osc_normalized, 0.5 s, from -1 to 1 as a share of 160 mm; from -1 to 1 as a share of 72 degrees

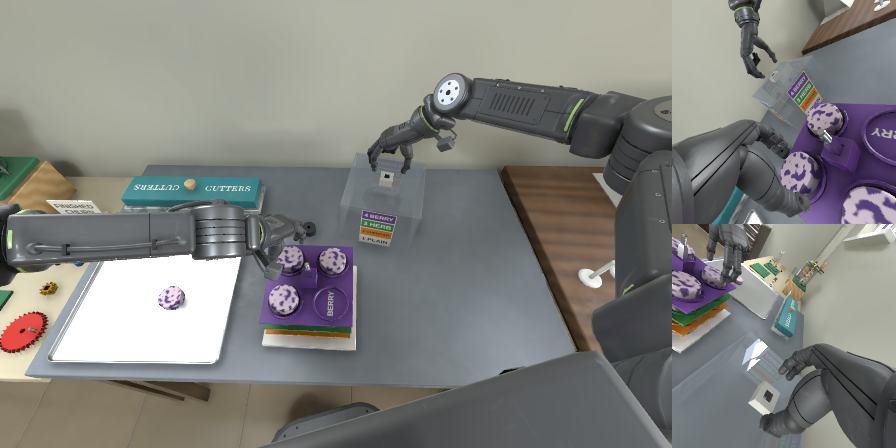R 589 -260 189, 0 0 -100, 46 89 0, 53, tips 13 7 105, 20 72 106, 6 72 105, -8 34 55, -18 33 50. L 440 1 157, 0 0 -100, -71 71 0, 61, tips 12 -3 105, 20 -77 105, 5 -77 105, -8 -34 52, -18 -34 47. Base. Camera 127 -19 654, 58 -14 -80, -24 -97 0

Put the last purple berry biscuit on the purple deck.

[-0.001, 0.003, 0.002, 0.000, 0.000, 0.000, -0.32, 0.000, 0.000, 0.000, 0.000, 0.000, 0.000, 0.000, 0.000, 0.000, 0.000, 0.000, 0.000, 0.000, 0.000, 0.000, 0.069, 0.625, -0.092, -0.002, 0.001, -0.205, -0.83, 0.000, 0.008, 0.000, 0.000, -0.008, 0.000, 0.000, -0.007, 0.000, 0.000, 0.004, 0.015, -0.001, 0.003, 0.007, 0.000, 0.000, 0.000]
